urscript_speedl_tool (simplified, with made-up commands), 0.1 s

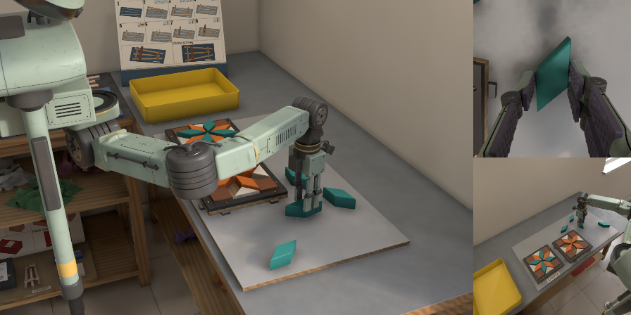R 164 827 1244, 0 100 0, 57 0 -82, 37. Base. Camera 886, -1 49 87, 100 1 0

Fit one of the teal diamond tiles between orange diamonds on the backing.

speedl(in_tool([-0.002, -0.010, -0.060, 0.00, 0.00, 0.00]), a=5)
rq_move(193)
set_base([0.000, 0.000, 0.00])
